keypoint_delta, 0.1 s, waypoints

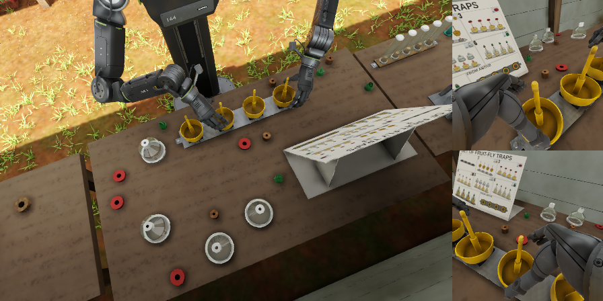R -84 740 446, 47 85 22, 43 -1 -90, 81, tips 14 -19 99, 18 86 105, 3 90 105, -11 89 102, -23 84 88. L 169 764 528, -50 87 -4, -14 -3 99, 81, tips 13 19 99, 18 -90 103, 3 -88 105, -11 -88 102, -24 -86 87. Base. Camera 841, -8 92 38, 100 8 0

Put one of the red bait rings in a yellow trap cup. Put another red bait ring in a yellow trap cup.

R445448470502499495498499503t500504502i500506498m500504499r500505498l500505496 L514494446523500526480500525t500497502i500497499m501495498r500493498l500497498 B500500500
